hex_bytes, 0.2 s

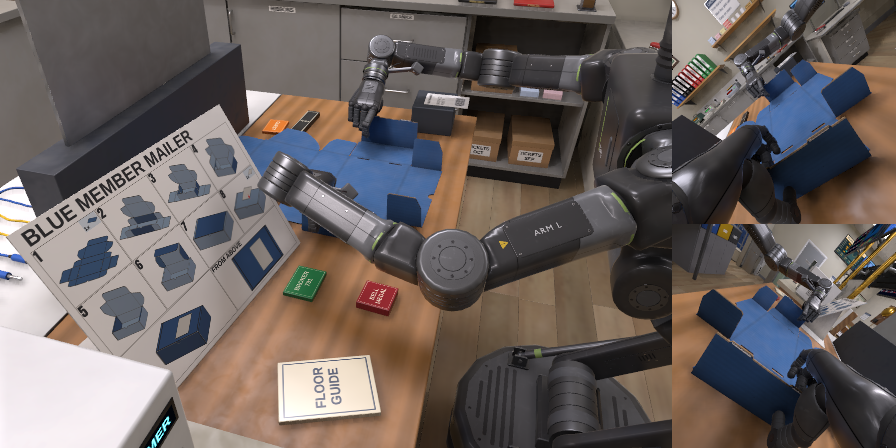R 82 604 1196, -8 97 -22, -30 -23 -93, 32, tips 16 14 107, 16 78 107, 6 43 74, -10 41 65, -22 39 60. L -26 606 856, 6 97 22, -30 23 -93, 31, tips 16 -15 107, 16 -79 107, 6 -43 74, -10 -41 64, -22 -39 60. Base. Camera 637, 0 59 81, 100 0 0

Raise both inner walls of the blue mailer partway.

8E687A8287F18017E5B2780080080080080080080080080080080080080080080090F86F7E47F97F17E9B638008008008008008008008008007FE80C80B800800800800800800
